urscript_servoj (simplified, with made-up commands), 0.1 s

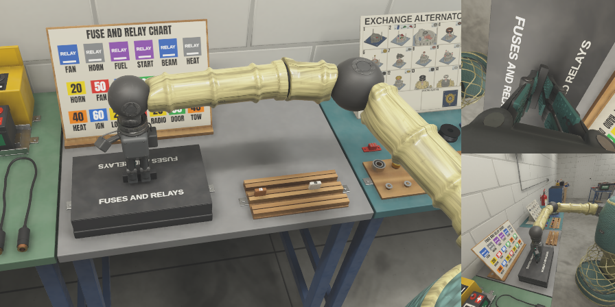R joints 98 12 85 78 98 89 1, 816 123 893, 0 0 -100, 90 -43 0, 14. Torso joints 517. Base. Camera 109 450 1747, 53 -46 -71, -60 -79 6
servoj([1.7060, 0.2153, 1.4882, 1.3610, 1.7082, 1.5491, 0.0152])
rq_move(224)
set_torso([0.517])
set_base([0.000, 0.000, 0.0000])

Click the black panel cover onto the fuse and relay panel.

servoj([1.7067, 0.2138, 1.4891, 1.3610, 1.7100, 1.5500, 0.0167])
rq_move(196)
set_base([0.000, 0.000, 0.0002])
